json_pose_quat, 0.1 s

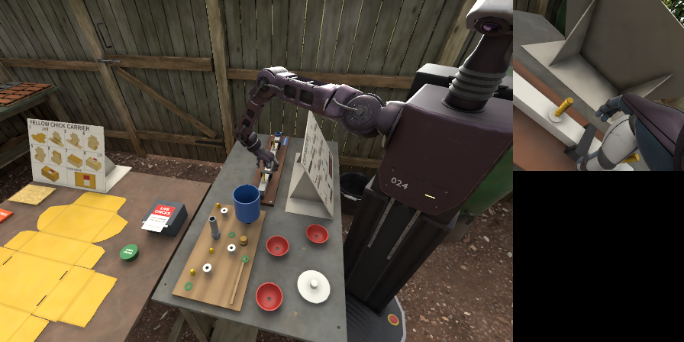R 15 -531 87, 1 0 -100, -48 88 -1, 63, tips 13 1 104, 20 77 106, 5 77 105, -8 33 55, -18 33 50. Base. Camera 622 4 758, -54 -54 -65, -69 73 -3
{"arm": {"position": [0.015, -0.531, 0.087], "rotation": [0.004, -0.246, 0.969, -0.004], "gripper": 0.063, "thumb": [0.013, 0.001, 0.104], "index": [0.020, 0.077, 0.106], "middle": [0.005, 0.077, 0.105], "ring": [-0.008, 0.033, 0.055], "little": [-0.018, 0.033, 0.050]}, "base": [0.000, 0.000, 0.000]}

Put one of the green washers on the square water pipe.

{"arm": {"position": [0.016, -0.530, 0.089], "rotation": [0.004, -0.246, 0.969, -0.002], "gripper": 0.064, "thumb": [0.013, 0.001, 0.105], "ring": [-0.008, 0.033, 0.054]}}
